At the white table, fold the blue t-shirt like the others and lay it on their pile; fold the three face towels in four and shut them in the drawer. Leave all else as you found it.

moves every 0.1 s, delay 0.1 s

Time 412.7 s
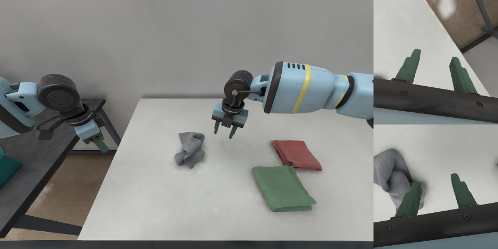C546 R536604335500600499591500458050e600535291 L424599315500600500435500576050e368539262 E500546

R459503519501505500500
R460503519501505500500
R459503519500505500503
R459503520500505500500
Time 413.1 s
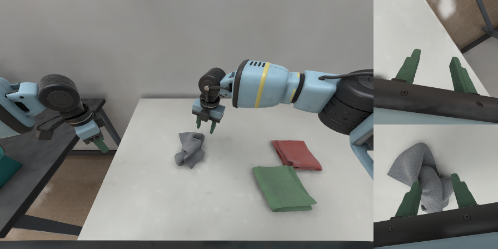C546 R518605344500600500587500451051e582537298 L424599315500600500435500576050e368539262 E500546

R461504518501505500500
R471508513
R482513507
R489516505
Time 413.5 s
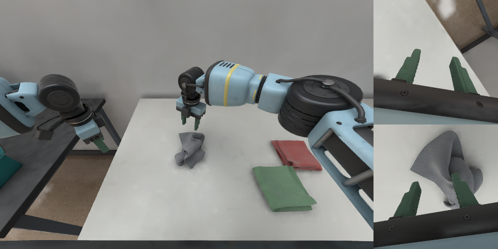C546 R504608350500600500585500447053e563541300 L424599315500600500435500576050e369539262 E500546

R490515504
R489516504
R489514504
R493509502
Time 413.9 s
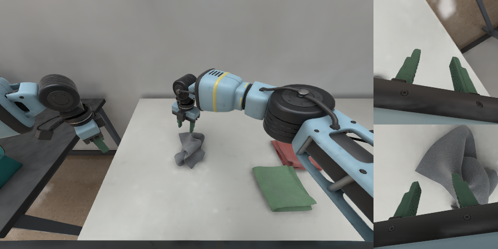C546 R499615352500600500585500447053e556546300 L424599315500600500435500576050e369539262 E500546

hold
R500500500
hold
R500501500
R500506501
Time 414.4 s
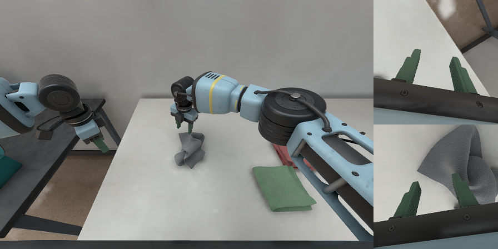C546 R498616352500600501585500447053e553547300 L424599315500600500435500576050e368539262 E500546

R499511501
R499514500
R499515501
R500515501
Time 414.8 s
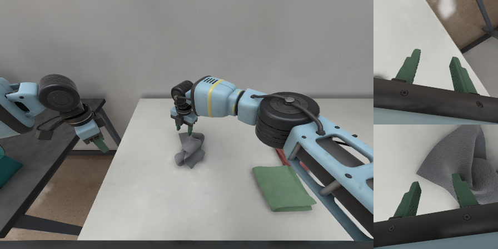C546 R498622352500600500585500447053e552551299 L424599315500600500435500576050e368539262 E500546

R500514501500500500497
R499514501
R499514501
R499515500
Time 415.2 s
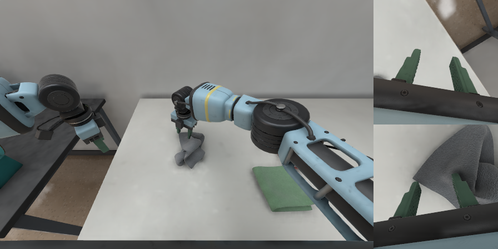C546 R497627352500600500585500447053e550554299 L424599315500600500435500576050e368539262 E500546

R500514501
R500510501
R499508501500500501500
hold
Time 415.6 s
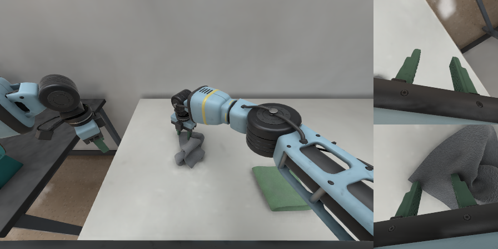C546 R497630353501600500585499447050e548556299 L424599315500600500435500576050e368539263 E500546

hold
hold
hold
R498502500501504502500
R497496499501509502497
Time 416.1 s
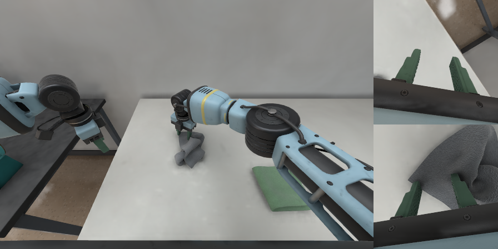C546 R497629353502600500584498446050e547556298 L424599315500600500435500576050e368539262 E500546

R497492498500511502500
R497489498500511502500
R497491498500514501500
R498497498500517500500
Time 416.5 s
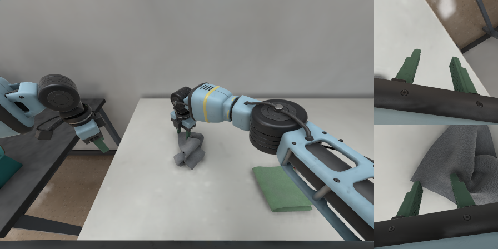C546 R496626352500600500574500433047e549554299 L424599315500600500435500576050e368539262 E500546

R498501499500519500500
R498501499500519500500
R498501498500518500500
R498500498500518500500
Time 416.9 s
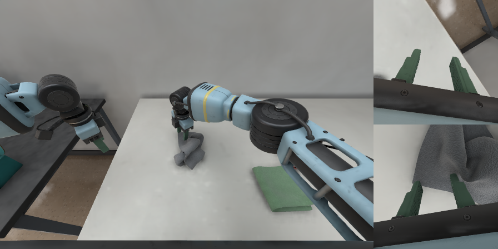C546 R495626351500600500553500415047e549553299 L424599315500600500435500576050e368539262 E500546

R499500498500519500500
R499501498500518500500
R499501499500511500500
hold
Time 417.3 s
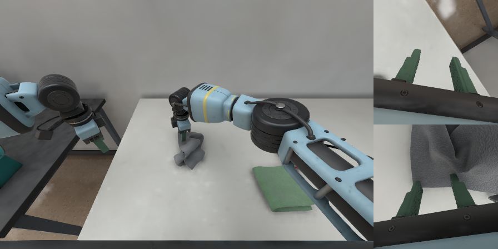C546 R495626350500600501530501404047e550553299 L424599315500600500435500576050e368539262 E500546

hold
hold
R500505500
R500510500
R500513500
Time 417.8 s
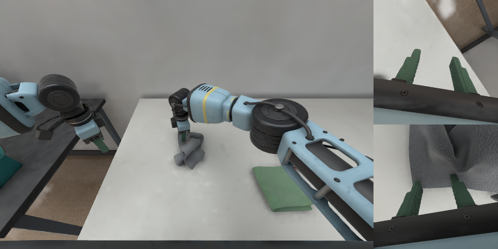C546 R495627350500600501529501404047e549553299 L424599315500600500435500576050e368539262 E500546

R500512500
R500508500
hold
hold
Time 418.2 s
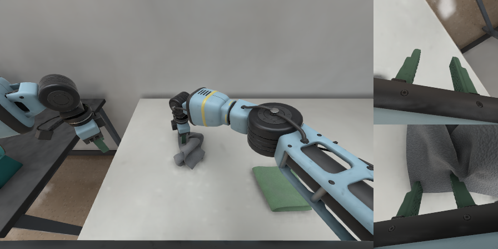C546 R495631351500600501529501404047e548556298 L424599315500600500435500576050e368539262 E500546

hold
hold
R500503500497500499500
R500503500495500499500
hold
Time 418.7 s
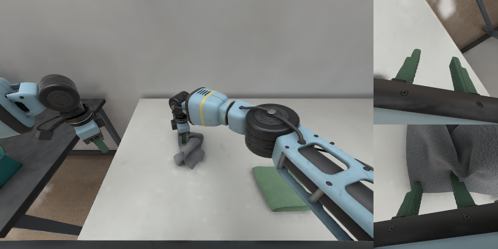C546 R495631351501600498528498404047e547556298 L424599315500600500435500576050e368539262 E500546

hold
hold
R500504499499500499495
R501503497499500499490
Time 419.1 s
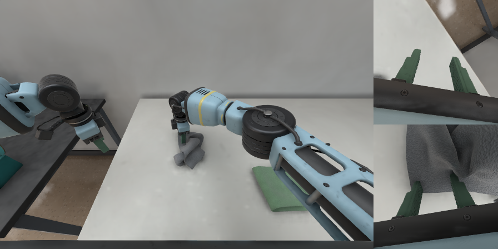C546 R495631351501600497529497404047e545557298 L424599315500600500435500576050e368539262 E500546

R501503496
R502503496499500500492
R502503496
R502503496499500500494
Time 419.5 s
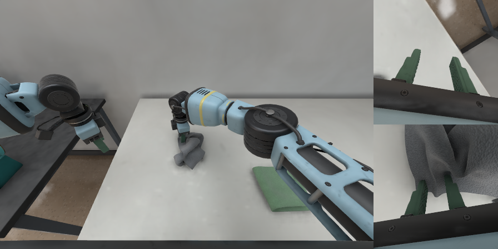C546 R495631350501600497528496404029e546556298 L424599315500600500435500576050e368539262 E500546

R501503496
R501503496499500500494
R501503496
R502503496500500500491
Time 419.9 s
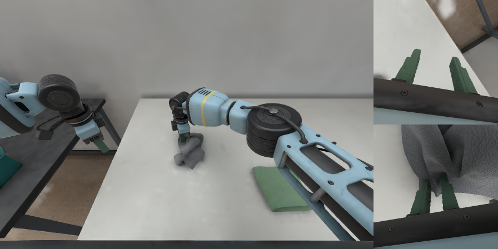C546 R495631348501600496528496404018e548556298 L424599315500600500435500576050e368539262 E500546

R502503495500500500491
R502503494499500500495
hold
hold
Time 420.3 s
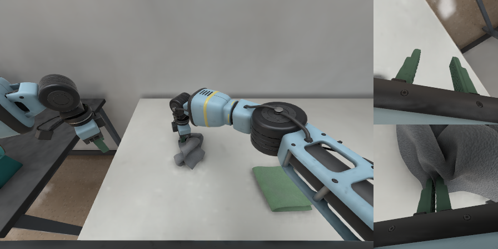C546 R496631347500600496528496404004e551556299 L424599315500600500435500576050e368539262 E500546

hold
R502494496500496500500
R503486494501493500500e512485503
R504480494502492500500
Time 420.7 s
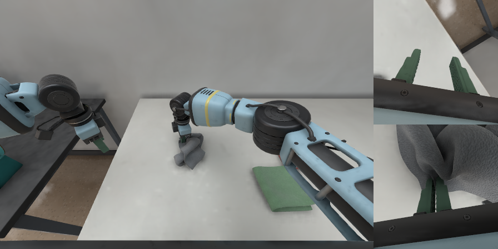C546 R496629345501600497532497405004e552555299 L424599315500600500435500576050e369539262 E500546

R504479493501491500500
R503480494501491501500
R503479494501492501500
R504480494501492500500
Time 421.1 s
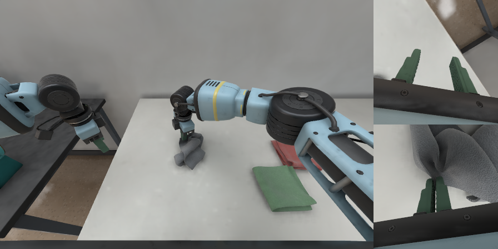C546 R498620343500600499543499410004e558547300 L424599315500600500435500576050e368539262 E500546

R503481494501492500500
R501488497
R500496499500498500500
hold
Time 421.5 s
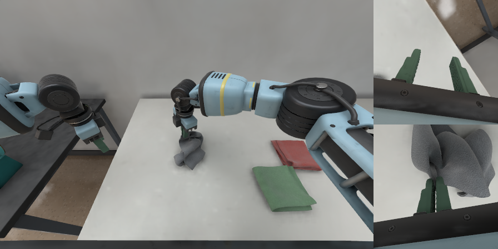C546 R499614341500600500550500414004e562542300 L424599315500600500435500576050e368539262 E500546

hold
R502490499500492501500 L503498501501503497500
R504479497501486502500 L506496502501505493500
R506473497501483502500 L507495502501506492500
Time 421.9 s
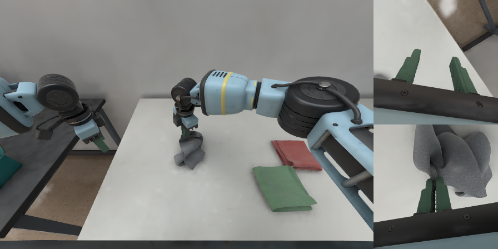C546 R499609341499600501559502419004e564540300 L425598316505600501438503579050e368539261 E500546

R506475496501483501500 L507495502502507492500
R506475497501483501500 L506495502502507492500
R505476497500483501500 L506496502501506492500
R505475497500483502500 L507496502501506491500
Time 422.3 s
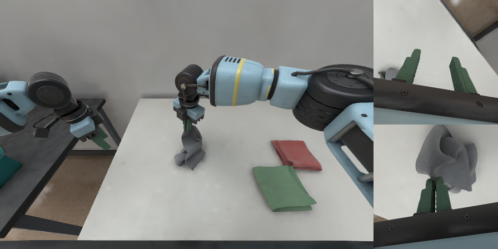C546 R502600339497600501575503434004e568536300 L428596316516599502446507584050e367540259 E500546

R505475497501483502500 L507495502502507491500
R506475497501483502500 L507495502502507492500
R505475497501483501500 L507494502501506492500
R505475496501483501500 L506494502501506492500
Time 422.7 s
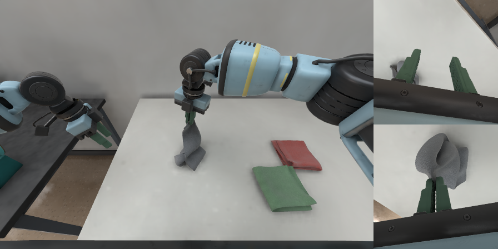C546 R504588338494600501591506458004e574530298 L431594317530596502457512589050e366542258 E500546

R505475497501483502500 L506495502502506492500
R506475497500484502500 L507495501502507492500
R506476497501484501500 L507495501502506492500
R506477497502483502500 L508495502502505492500
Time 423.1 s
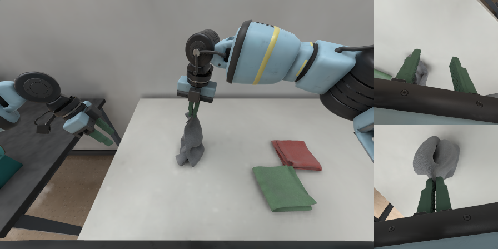C546 R506578337491600500597508478004e577528297 L434592318540592501466514593050e365543257 E500546

R506480497503483502500 L510495502502503492500
R508481498503484503500 L511496502502503492500
R507480498503484503500e511491495 L511496501502503491500
R507480499503484503500 L510496501503502491500
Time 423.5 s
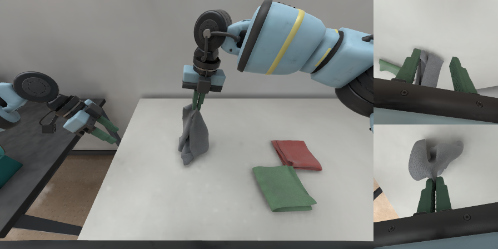C546 R509568336487599502599513506004e582523295 L438589319552586501473515595050e365544256 E500546

R507480498503484503500 L510496501503502492500
R507480498504484503500 L510496501502503492500
R507480498504484502500 L511495502502503492500e500500500
R507481498503484502500 L511495502503502492500
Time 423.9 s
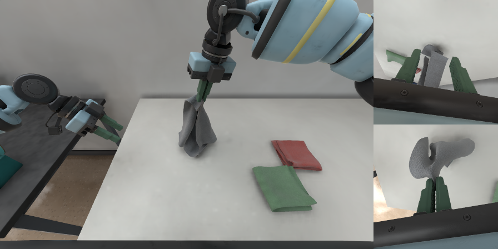C546 R512561335483598504595515527004e585522294 L442588319561579502478514596050e364546255 E500546

R507481498503484503500 L510495501503502492500
R507481498503484503500 L510496500502503492500
R507480497503484503500 L510495502502503492500
R507480497503484503500 L511496502502503492500
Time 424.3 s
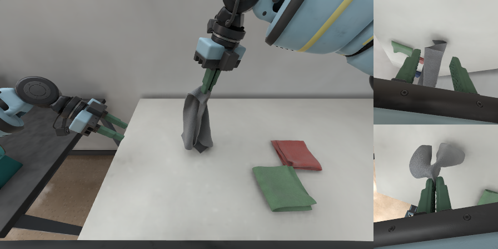C546 R515553334479598503585517549004e589520292 L447586320570572503483512598050e364547255 E500546

R507480498504483503500 L511496501503502492500
R507480498504484502500 L510495501503502492500
R507480497503484502500 L509494501503503491500
R507480497503484503500 L510495501502503491500
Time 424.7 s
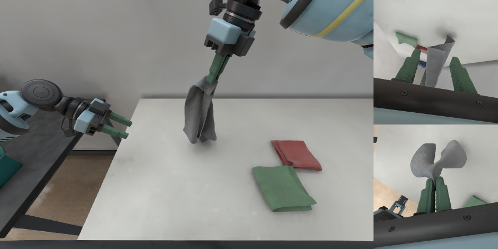C546 R518544333474597503571517569004e591519291 L451584321578563503488510599050e365549256 E500546

R507481498503484503500 L510496501502502492500
R507481498504484503500 L510496501502502492500
R506481497504484503500 L510495501503503492500
R505483497504485503500 L511496500503502492500
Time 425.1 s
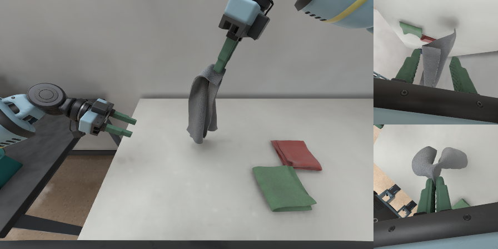C546 R521536332470595501551516584004e593517290 L456582321585553501493508599050e365552257 E500546

R504486499505486503500 L512497500502501491500
R503487500505487503500 L512498500502501491500e501505501
R502487499505487503500 L512498500502501492500
R502487498505486503500 L512498500502501492500
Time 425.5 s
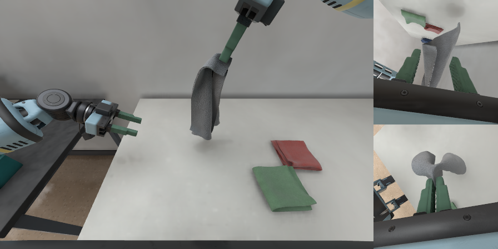C546 R523529331465594500530511595004e594516289 L461580321592540501496505600050e366555258 E500546

R502487499505487503500 L511498500502501492500
R502487499505487504500 L511498500502501491500
R502488498505487503500 L511498500502501491500
R503488499505487503500 L512498500502501492500
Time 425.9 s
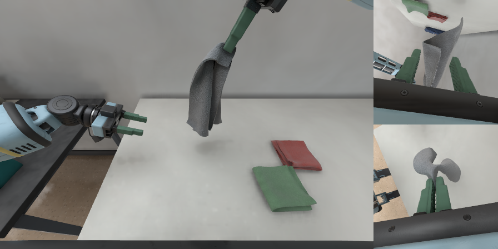C546 R523524331461592500513505599004e594516289 L466579321596530501498503600050e367558259 E500546

R502488499505487503500 L511497500503500492500e504516501
R501492499503492502500e502496498 L506499500502500495500e503513500
hold
L500499500
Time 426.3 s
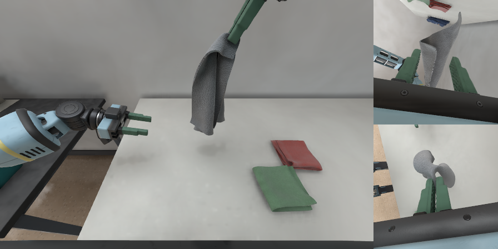C546 R524520330458591499499500600004e594515289 L469579321598521501499500600050e369564259 E500546

hold
hold
R500500500
hold
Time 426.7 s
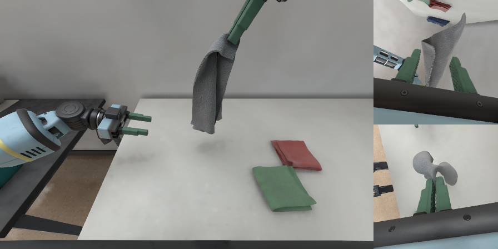C546 R524520330458591499499500600004e594515288 L469579321598521501499500600050e369564259 E500546

hold
hold
hold
hold
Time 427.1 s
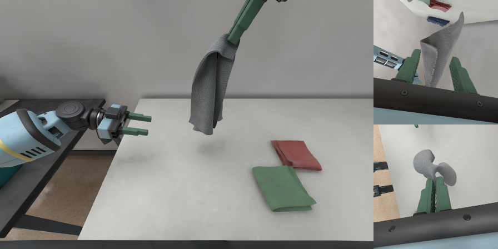C546 R524520330458591499499500600004e594515288 L469579321598521501499500600050e369564259 E500546

hold
hold
hold
hold
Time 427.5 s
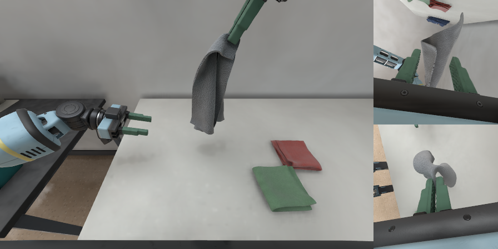C546 R524520330458591499499500600004e594515288 L469579321598521501499500600050e369564259 E500546

hold
R500500500501499500500
hold
hold
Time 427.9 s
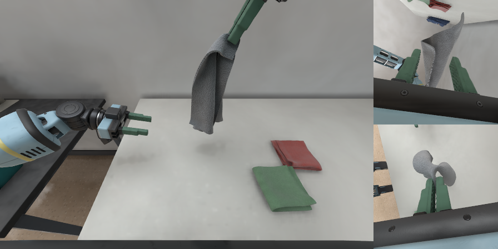C546 R524520330458591500499500600004e594515288 L469579321598521501499500600050e369564259 E500546

hold
hold
hold
hold
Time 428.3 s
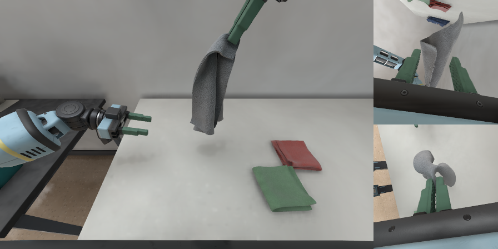C546 R524520330458591500498500600004e594515288 L469579321598521501499500600050e369564259 E500546

hold
hold
hold
hold
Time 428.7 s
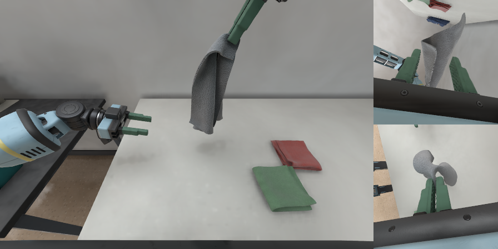C546 R524520330458591500498500600004e594515288 L469579321598521501499500600050e369564259 E500546

hold
hold
hold
hold
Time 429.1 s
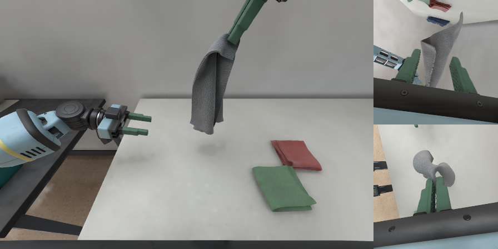C546 R524520330458591500498500600004e594515288 L469579321598521501499500600050e369564259 E500546

hold
hold
hold
hold
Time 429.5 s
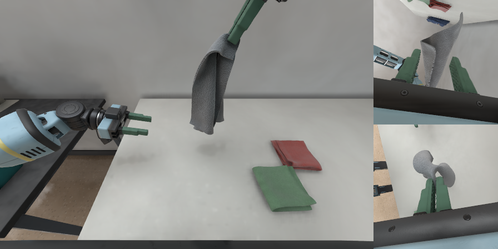C546 R524520330458591500498500600004e594515288 L469579321598521501499500600050e369564259 E500546

hold
hold
hold
hold
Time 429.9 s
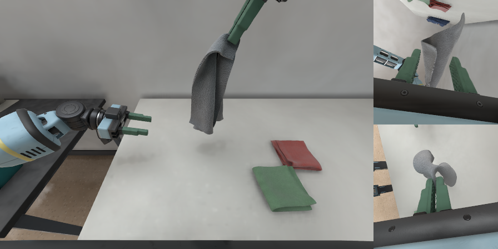C546 R524520330458591500498500600004e594515288 L469579321598521501499500600050e369564259 E500546

hold
hold
hold
hold
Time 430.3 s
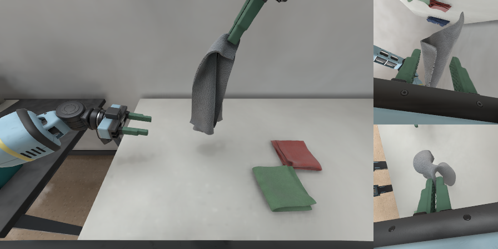C546 R524520330458591500498500600004e594515288 L469579321598521501499500600050e369564259 E500546

hold
hold
hold
hold
hold
